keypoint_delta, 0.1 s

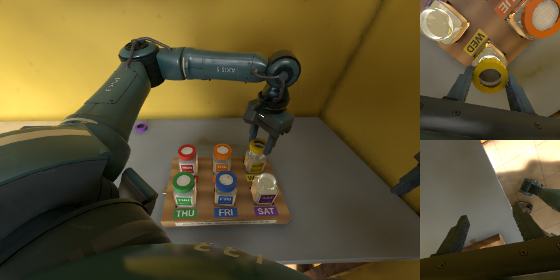R 368 276 129, 0 100 -1, -22 0 -97, 70. L 145 308 335, 0 100 1, -50 -1 86, 51. Base. Head 40 41. Camera 444, 0 66 75, 100 0 0

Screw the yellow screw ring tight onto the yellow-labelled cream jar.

L500504500492500482508500518 B500500500
